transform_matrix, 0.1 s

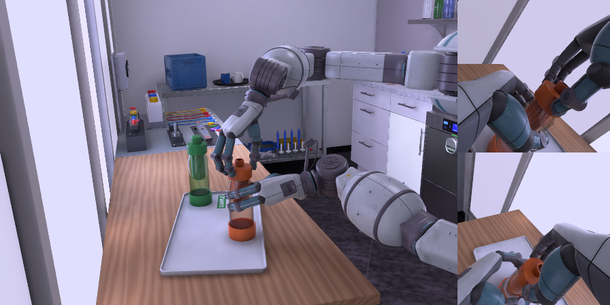R 697 -350 205, 0 0 -100, 99 13 0, 53, tips 21 22 153, 31 94 154, 6 97 154. L 702 -356 125, 47 -82 -34, -87 -48 -3, 54, tips 27 -20 153, 31 -93 154, 4 -95 155. Camera 1197 619 576, -41 -86 -29, -89 45 -5
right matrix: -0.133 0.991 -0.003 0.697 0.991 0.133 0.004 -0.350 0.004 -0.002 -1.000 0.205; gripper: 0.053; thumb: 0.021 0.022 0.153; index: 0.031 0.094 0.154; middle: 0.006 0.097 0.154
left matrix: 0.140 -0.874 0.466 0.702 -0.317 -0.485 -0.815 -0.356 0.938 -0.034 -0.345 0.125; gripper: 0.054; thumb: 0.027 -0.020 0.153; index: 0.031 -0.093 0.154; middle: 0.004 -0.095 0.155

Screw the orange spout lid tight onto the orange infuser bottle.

right matrix: 0.259 0.966 0.006 0.700 0.966 -0.259 -0.004 -0.349 -0.002 0.007 -1.000 0.204; gripper: 0.039; thumb: 0.024 0.057 0.144; index: 0.030 0.070 0.148; middle: 0.007 0.082 0.150
left matrix: 0.145 -0.873 0.465 0.704 -0.314 -0.486 -0.815 -0.356 0.938 -0.028 -0.345 0.124; gripper: 0.039; thumb: 0.028 -0.056 0.144; index: 0.030 -0.069 0.149; middle: 0.005 -0.083 0.152
